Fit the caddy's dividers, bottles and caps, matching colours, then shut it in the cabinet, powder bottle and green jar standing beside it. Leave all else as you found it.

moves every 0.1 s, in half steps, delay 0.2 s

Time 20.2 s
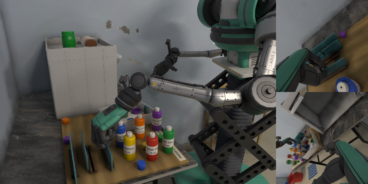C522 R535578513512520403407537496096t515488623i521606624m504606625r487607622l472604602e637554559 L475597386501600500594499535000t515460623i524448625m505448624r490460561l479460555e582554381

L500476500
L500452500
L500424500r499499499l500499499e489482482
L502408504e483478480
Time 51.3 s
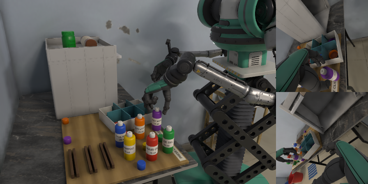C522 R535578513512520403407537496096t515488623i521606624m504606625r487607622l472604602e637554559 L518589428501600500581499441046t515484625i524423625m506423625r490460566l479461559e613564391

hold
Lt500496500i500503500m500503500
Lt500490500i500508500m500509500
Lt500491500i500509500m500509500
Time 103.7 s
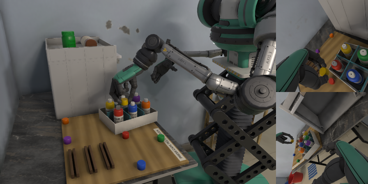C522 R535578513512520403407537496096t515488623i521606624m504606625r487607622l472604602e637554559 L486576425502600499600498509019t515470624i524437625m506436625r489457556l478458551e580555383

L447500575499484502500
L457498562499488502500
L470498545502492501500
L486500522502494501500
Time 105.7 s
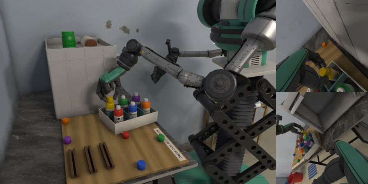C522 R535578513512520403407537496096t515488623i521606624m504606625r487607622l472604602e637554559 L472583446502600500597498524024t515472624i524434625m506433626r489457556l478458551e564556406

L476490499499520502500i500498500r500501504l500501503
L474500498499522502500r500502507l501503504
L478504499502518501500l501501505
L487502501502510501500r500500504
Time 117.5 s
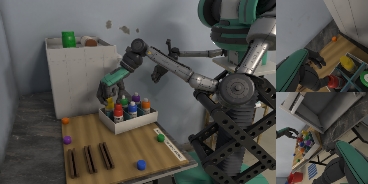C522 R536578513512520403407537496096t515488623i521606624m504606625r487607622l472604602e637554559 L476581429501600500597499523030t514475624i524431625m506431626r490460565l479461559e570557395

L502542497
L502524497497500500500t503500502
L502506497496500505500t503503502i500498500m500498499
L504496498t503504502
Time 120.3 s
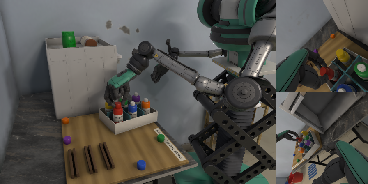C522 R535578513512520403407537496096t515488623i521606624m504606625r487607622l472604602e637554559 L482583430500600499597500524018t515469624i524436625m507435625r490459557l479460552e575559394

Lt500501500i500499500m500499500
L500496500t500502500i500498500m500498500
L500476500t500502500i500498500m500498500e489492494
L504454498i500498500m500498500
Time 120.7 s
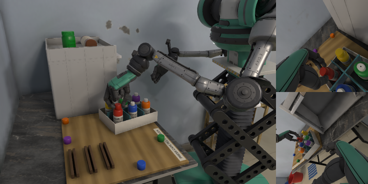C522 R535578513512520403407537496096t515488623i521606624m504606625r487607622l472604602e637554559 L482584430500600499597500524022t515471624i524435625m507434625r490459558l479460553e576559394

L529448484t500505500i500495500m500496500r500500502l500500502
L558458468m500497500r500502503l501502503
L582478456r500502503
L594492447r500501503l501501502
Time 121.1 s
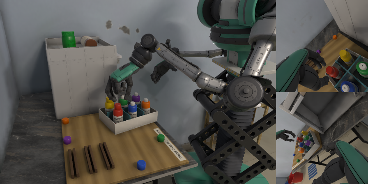C522 R535578513512520403407537496096t515488623i521606624m504606625r487607622l472604602e637554559 L485575428500600499597500524030t515475624i524431625m507430625r490459560l478460554e575558391

L598500445l500500502
L598504445r500500502
L595516448r500500502
L586534454l500500501
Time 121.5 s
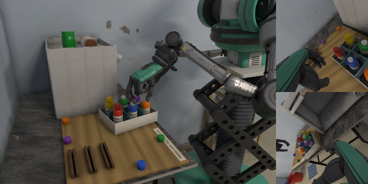C522 R535578513512520403407537496096t515488623i521606624m504606625r487607622l472604602e637554559 L505573417500600500597500524033t515477624i524429625m507429625r491461563l479462557e592557380

L558564468e589472474
L529586484r499499501l500499501e558486493
L509582494
L503562500r500499501l500499501
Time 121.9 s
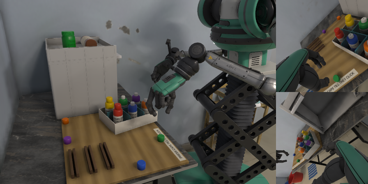C522 R536578513512520403407537496096t515488623i521606624m504606625r487607622l472604602e637554559 L520583409500600500597500524033t515477624i524429625m507429625r491461565l479462559e614551372

L502534501
hold
hold
hold
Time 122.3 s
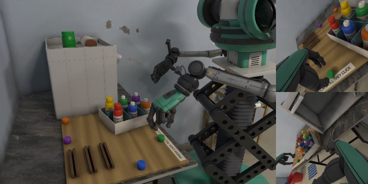C522 R535578513512520403407537496096t515488623i521606624m504606625r487607622l472604602e637554559 L521594409501600500597500524033t515477624i524429625m507429625r490460566l478461560e619551373

hold
L498520499
L498542499
L500552500
L500544500
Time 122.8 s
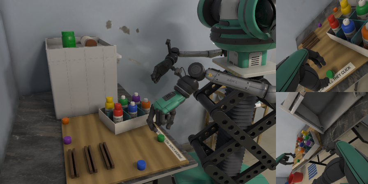C522 R535578513512520403407537496096t515488623i521606624m504606625r487607622l472604602e637554559 L521597409501600499597500524033t515477624i524429625m507429625r490460566l478461560e619552374

L500526500
hold
hold
Lt500497500i499503500m500503500
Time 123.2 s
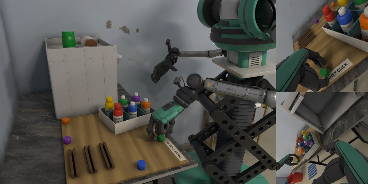C522 R535578513512520403407537496096t515488623i521606624m504606625r487607622l472604602e637554559 L521605409501600499597500524033t515477624i524429625m507429625r490460566l478461560e620553376

Lt500492500i499508500m500509500
Lt500488500i500512500m500512500
Lt500494500i500507500m500505500
Lt501496498i500500499m499501498r500500499l500500499
Lt501490496i499501498m499503497r500500497l501500497
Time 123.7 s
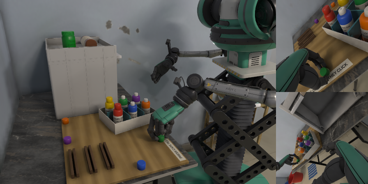C522 R535578513512520403407537496096t515488623i521606624m504606625r487607622l472604602e637554559 L521605409500600499597500524021t515471625i524436626m507436626r490460566l478461560e621553376

Lt502486495i499504498m499505497
Lt501488497r500500497l501499497
Li499507498m500507498r500500497
Ll500500498
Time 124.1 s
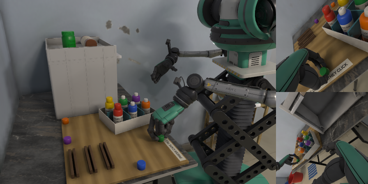C522 R535578513512520403407537496096t515488623i521606624m504606625r487607622l472604602e637554559 L521605409500600499597500524019t515469623i524435625m506435625r490460563l479461557e621553376

Lr500500497l500500498
L500496500t500492498i499504499m500504498l500500498
L500476500r500499497l500499498
L500448500l500499498
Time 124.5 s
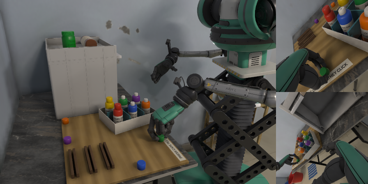C522 R535578513512520403407537496096t515488623i521606624m504606625r487607622l472604602e637554559 L521605409500600499597500524019t515470624i524436625m506436625r491460560l479460555e621553376

L500420500m500504499r499499498l500499498
L498402503e474488481
L487398518e450500490
L473408533t500490497i499505499m500506498r500499499e425516507
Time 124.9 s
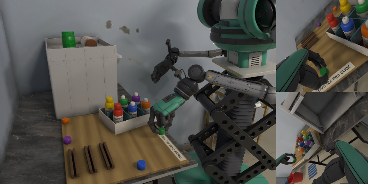C522 R535578513512520403407537496096t515488623i521606624m504606625r487607622l472604602e637554559 L521595409500600499597500524019t515470624i523436625m506436625r490459557l479459552e619552374

L456440557t501488497i499506499e405532532
L440472578r500498499e395538554
L432490586
L432496589i499506498
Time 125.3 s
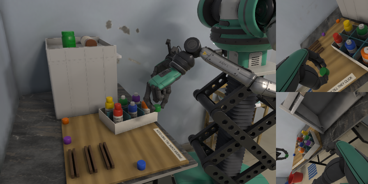C522 R535578513512520403407537496096t515488623i521606624m504606625r487607622l472604602e637554559 L515577416500600499597500524019t515470624i523436625m506436625r490458556l478459551e605555375

L432500589
L432500589
L433500587
L437500583
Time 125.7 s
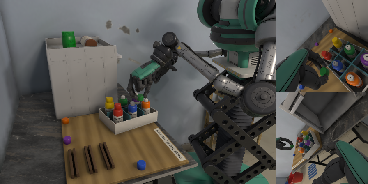C522 R535578513512520403407537496096t515488623i521606624m504606625r487607622l472604602e637554559 L500576434501600499597499524019t515470624i523436625m506436625r490457556l478459551e584561390

L449498566
L462500549
L481500526
L494500508
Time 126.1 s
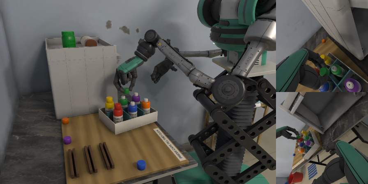C522 R535578513512520403407537496096t515488623i521606624m504606625r487607622l472604602e637554559 L487575451501600499597499524019t515470624i523436625m506436625r490457556l478459551e570560405

hold
hold
hold
hold
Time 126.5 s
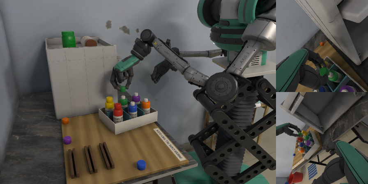C522 R535578513512520403407537496096t515488623i521606624m504606625r487607622l472604602e637554559 L484575455500600499597500524019t515470624i523436625m506436625r490457556l478459551e567559408

L501512498
L504522498502500501500
L504526498
L503522500
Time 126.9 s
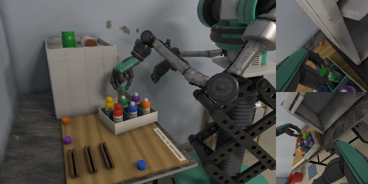C522 R535578513512520403407537496096t515488623i521606624m504606625r487607622l472604602e637554559 L485577455500600499597500524019t515470624i523436625m506436625r490457556l478459551e568560408

L500520500
L500518500t500491497i500505498m500505498
L500514500t500497499i500502499m500502499
L501508498t500501500i500499500m500499500
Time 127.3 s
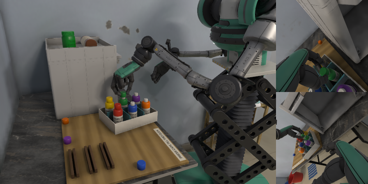C522 R535578513512520403407537496096t515488623i521606624m504606625r487607622l472604602e637554559 L485582455500600500597500524019t515470624i523436625m506436625r490457556l478459551e570561407

Lt500501500i499498500m500498500
L500498500t500501500i500498500m500498500
L499480502t500502500i500497500m500498500e491494496
L496466502500502500500t500503500i500497500m500497500
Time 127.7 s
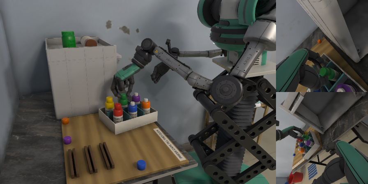C522 R535578513512520403407537496096t515488623i521606624m504606625r487607622l472604602e637554559 L485583454500600500597500524023t514472624i523434625m506434625r490457556l478459551e571561407

L486474499500512500500r500501502l500501502
L474490498498522499500t501502500r500504503l500501504
L472502497498522499500r500501505l500501503
L477502501500518500500r500501503l501501505
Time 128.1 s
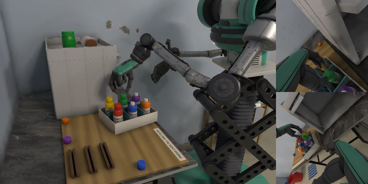C522 R535578513512520403407537496096t515488623i521606624m504606625r487607622l472604602e637554559 L483579455500600500598500518028t514474624i523431625m506431625r490458557l478459552e568560406

L487502501500512500500r500500502
L496502499r500499504l501501504
L500506500r500499504l500500502
L500510500r500500502
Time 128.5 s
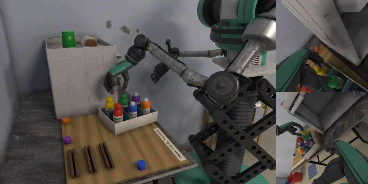C522 R535578513512520403407537496096t515488623i521606624m504606625r487607622l472604602e637554559 L479579454501600499600499506029t515475624i523431625m506431625r490459561l479461558e566558405

L500518500501500498500r500501501
L501526498501500496500t500501500r500501501
L501536498t500501501
L500544497499498494500r500500501
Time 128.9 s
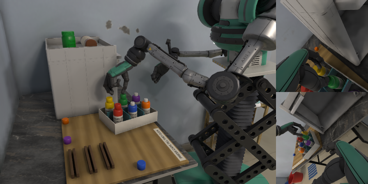C522 R536578513512520403407537496096t515488623i521606624m504606625r487607622l472604602e637554559 L479581455501600500600499506029t515475624i523431625m506431625r490459565l478461559e566558405

L501546498
L502542497t500502502
L502526497496500502500t501503502
L502508497496500505500t502506502i500497500m500498500
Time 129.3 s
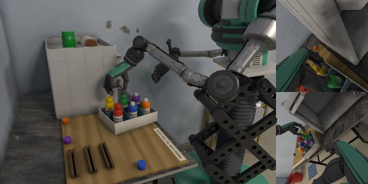C522 R536578513512520403407537496096t515488623i521606624m504606625r487607622l472604602e637554559 L479581455503600501600497507028t514474623i523431625m506431625r490460566l478461559e566557406

L504496498498500506500
L508490499t501506501
L520490500t500504501
L530494500t500500499
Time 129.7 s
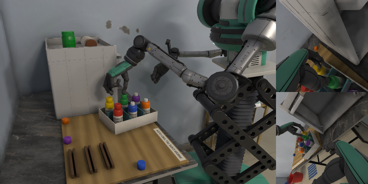C522 R535578513512520403407537496096t515488623i521606624m504606625r487607622l472604602e637554559 L479580454502600500600498506035t516478625i523429625m506429625r490460566l478461559e566558405

L527502500t500498499
L517508500
L507518500
L502524501500500497500t499497500i500501501m500503500
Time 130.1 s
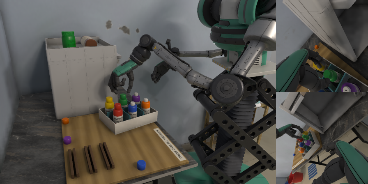C522 R535578513512520403407537496096t515488623i521606624m504606625r487607622l472604602e637554559 L484579454501600499600499506035t516479625i523428625m506429625r490460566l478461559e569559404

L500520500t499492500i500507501m500508500
L500510500500500503500t500488500i500511500m500512500
L500504500500500503500t500488500i500513500m500511500
Lt500497499i500502499m500501499
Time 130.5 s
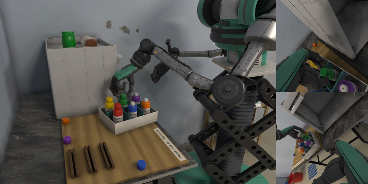C522 R535578513512520403407537496096t515488623i521606624m504606625r487607622l472604602e637554559 L485584455502600499600498506025t515473624i523432626m506434625r490460566l478461559e571560404

Lt501491496i500501498m500502497r500500498l501500498
L500502500t501485494i499503497m500505496r500500497
L500494500t501489497i499504499m500505498l501500497
L500488500t500493498i499504499m500505498r500500497
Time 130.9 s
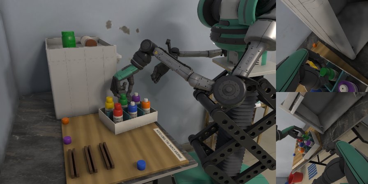C522 R535578513512520403407537496096t515488623i521606624m504606625r487607622l472604602e637554559 L485584455501600499600499506020t515471624i524436625m506436625r490460565l479461558e571560403

L500488500r500500497l500500498
Lr500500497l500500498
Lr500500497l500500498
Lt501491498l500499498
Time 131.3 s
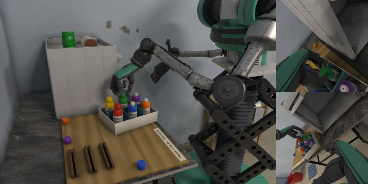C522 R535578513512520403407537496096t515488623i521606624m504606625r487607622l472604602e637554559 L485582455501600499600499506020t515471624i524436625m506436625r490460561l479460555e571560403

Lt501489497i499505499m500506498r500499497l500499498
L500504500t501488497l500499498
L500508500t501491498i499504499m500505498
L500510500t500497499i500501499m500502499r500500501l500500501
Lt500501500i500499500m500499500
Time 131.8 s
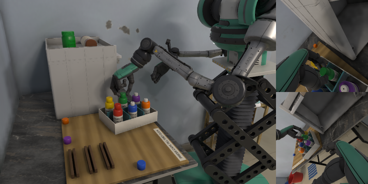C522 R535578513512520403407537496096t515488623i521606624m504606625r487607622l472604602e637554559 L485583455501600499600499506019t515470624i523436625m506436625r491459557l479459552e571560403

Lt500501500i500499500r500501501
L500496500t500502500i500498500m500498500
L500478500e489494494
L501458496t500502500i500498500m500498500
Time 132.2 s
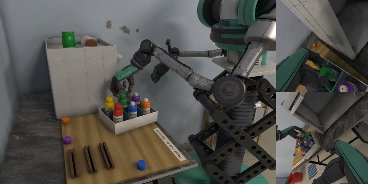C522 R535578513512520403407537496096t515488623i521606624m504606625r487607622l472604602e637554559 L485584455501600499600499506022t515472624i524435625m506435625r491459558l478459553e571560403

L505452474500498500500t500503500i500497500m500496500r500500501l500501501
L510456446500496500500t500503500i500497500m500496500r500500503l501502503
L517474420500494500500i500497500r500501504
L520490405500494500500t500502500r500500502l501501503
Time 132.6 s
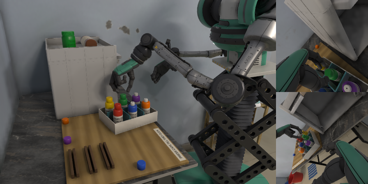C522 R535578513512520403407537496096t515488623i521606624m504606625r487607622l472604602e637554559 L485577453500600499600500507027t515474624i524432625m506432625r491460559l478460553e569559402

L522498399498494499500r500500502l500500502
L522500399498494499500r500500502l500500502
L521500401500494500500
L521498401500494500500r499500502l500500502
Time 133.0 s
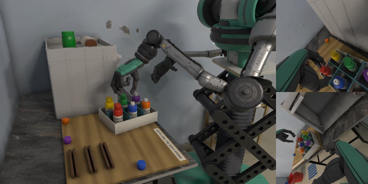C522 R535578513512520403407537496096t515488623i521606624m504606625r487607622l472604602e637554559 L489574434500600499599500511033t515477624i524429625m506429625r491460562l479461557e577558390

L522498399500494500500e552476444
L522500399500494500500
L521500401500494500500r500499501
L521500401498492499500
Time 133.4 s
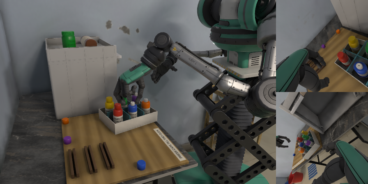C522 R535578513512520403407537496096t515488623i521606624m504606625r487607622l472604602e637554559 L494574412500600499599500516033t515477624i524429625m506429625r490461565l479461559e588555378

L522500399498492499500
L521504401500494500500
L520520408500494500500
L517540420
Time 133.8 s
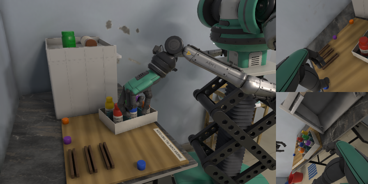C522 R535578513512520403407537496096t515488623i521606624m504606625r487607622l472604602e637554559 L499574391501600499598499521033t515477624i524429625m506429625r490460566l479461560e600549370

L511566448498496499500
L505584476
L501576496
L500554500
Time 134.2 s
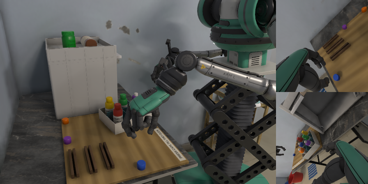C522 R535578513512520403407537496096t515488623i521606624m504606625r487607622l472604602e637554559 L502582375501600500597499524033t515477624i524429625m506429625r490460566l479461560e608547368

L502528501
L502510501
hold
hold
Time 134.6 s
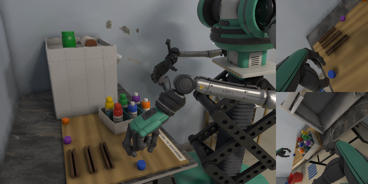C522 R535578513512520403407537496096t515488623i521606624m504606625r487607622l472604602e637554559 L503594374501600499597499524033t515477624i524429625m506429625r490460566l479461560e610550370

L499522502
L499544502502502501500
L499550502
L500544500
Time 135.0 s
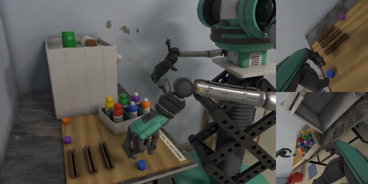C522 R535578513512520403407537496096t515488623i521606624m504606625r487607622l472604602e637554559 L503597374501600499597499524033t515477624i524429625m506429625r490460566l479461560e610551371

L500526500
L500508500
L500500500
Lt500499500i500501500m500502500
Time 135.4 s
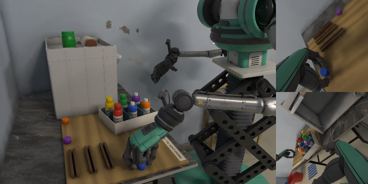C522 R535578513512520403407537496096t515488623i521606624m504606625r487607622l472604602e637554559 L503605374501600500597499523033t515477624i524429625m506429625r490460566l479461560e610553373

Lt500493500i500507500m500508500
Lt500489500i500511500m500511500
Lt500490500i500511500m500511500
Lt500501500i500502500m500499500
Lt501495498m500502498
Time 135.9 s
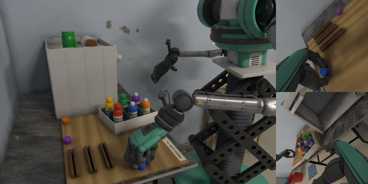C522 R535578513512520403407537496096t515488623i521606624m504606625r487607622l472604602e637554559 L503605374501600500597499524021t515472624i524436625m506436625r490460566l479461560e611553373

Lt502489496i499502498m499504497r500500497l501499498
Lt502485496i499505498m499507497
Li499506498r500500497l501500497
Li499507498r500500497l501500497
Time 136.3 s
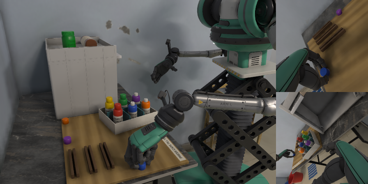C522 R535578513512520403407537496096t515488623i521606624m504606625r487607622l472604602e637554559 L503605374501600500597499524020t515471624i524437625m506437625r490460565l479461559e611553373

Lt500488497
Lr500500497l500500498
Ll500500498
L500496500r500499497l500500498
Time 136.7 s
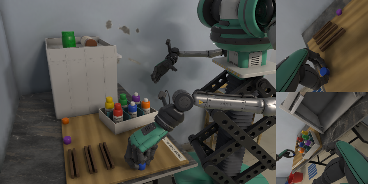C522 R535578513512520403407537496096t515488623i521606624m504606625r487607622l472604602e637554559 L503605374501600500597499524019t515471624i524437625m506437625r490460561l479461555e611553373

L500476500
L500452500r500499498l500499498
L500424500
L500406503
